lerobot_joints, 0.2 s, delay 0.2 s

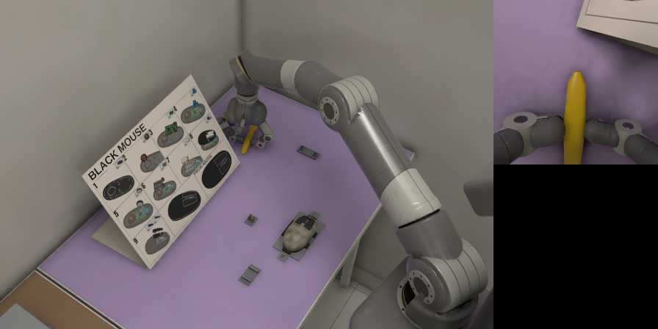R joints 17 60 7 58 -27 74 -59, 761 -168 3, 0 0 -100, 88 47 0, 15, tips 0 -21 158, 30 124 157, 0 17 160, -30 121 160. Torso joints 676. Base. Camera -78 694 1220, 47 -48 -74, -72 -70 0
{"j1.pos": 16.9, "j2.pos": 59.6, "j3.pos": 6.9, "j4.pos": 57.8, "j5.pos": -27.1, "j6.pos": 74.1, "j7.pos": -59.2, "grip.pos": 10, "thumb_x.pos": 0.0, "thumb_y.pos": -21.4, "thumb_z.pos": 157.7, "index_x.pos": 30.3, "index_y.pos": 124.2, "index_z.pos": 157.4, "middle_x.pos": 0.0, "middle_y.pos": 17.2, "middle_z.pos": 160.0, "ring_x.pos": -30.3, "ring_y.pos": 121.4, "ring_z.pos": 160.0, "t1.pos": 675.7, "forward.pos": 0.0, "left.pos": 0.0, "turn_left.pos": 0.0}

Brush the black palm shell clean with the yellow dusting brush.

{"j1.pos": 17.0, "j2.pos": 59.8, "j3.pos": 7.0, "j4.pos": 57.8, "j5.pos": -27.1, "j6.pos": 74.0, "j7.pos": -59.3, "grip.pos": 0, "thumb_x.pos": 0.0, "thumb_y.pos": -18.2, "thumb_z.pos": 155.6, "index_x.pos": 30.3, "index_y.pos": 117.2, "index_z.pos": 163.4, "middle_x.pos": 0.0, "middle_y.pos": 9.5, "middle_z.pos": 156.0, "ring_x.pos": -30.3, "ring_y.pos": 117.3, "ring_z.pos": 163.0, "t1.pos": 675.3, "forward.pos": 0.3, "left.pos": 0.0, "turn_left.pos": 0.0}
